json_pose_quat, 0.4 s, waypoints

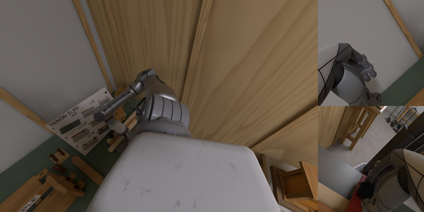R 363 -418 905, 1 0 -100, -94 35 0, 31, tips 15 27 134, 25 74 136, 7 73 135, -11 43 71. L 692 118 1203, 33 -23 -91, -75 52 -41, 32, tips 15 -27 134, 25 -75 135, 7 -74 135, -11 -75 131. Base. Head -81 46. Camera 68 -81 1592, 11 -69 -72, -99 -16 0
{"right": {"position": [0.363, -0.418, 0.905], "rotation": [0.002, -0.571, 0.821, -0.001], "gripper": 0.031, "thumb": [0.015, 0.027, 0.134], "index": [0.025, 0.074, 0.136], "middle": [0.007, 0.073, 0.135], "ring": [-0.011, 0.043, 0.071]}, "left": {"position": [0.692, 0.118, 1.203], "rotation": [0.097, -0.453, 0.867, -0.183], "gripper": 0.032, "thumb": [0.015, -0.027, 0.134], "index": [0.025, -0.075, 0.135], "middle": [0.007, -0.074, 0.135], "ring": [-0.011, -0.075, 0.131]}, "base": [0.000, 0.000, 0.000], "head": [-1.415, 0.800]}

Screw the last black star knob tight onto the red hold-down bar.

{"right": {"position": [0.363, -0.418, 0.904], "rotation": [0.002, -0.570, 0.821, -0.001], "gripper": 0.010, "thumb": [0.019, 0.066, 0.118], "index": [0.023, 0.052, 0.128], "middle": [0.006, 0.056, 0.128], "ring": [-0.011, 0.043, 0.066]}, "left": {"position": [0.692, 0.118, 1.202]}, "head": [-1.413, 0.800]}
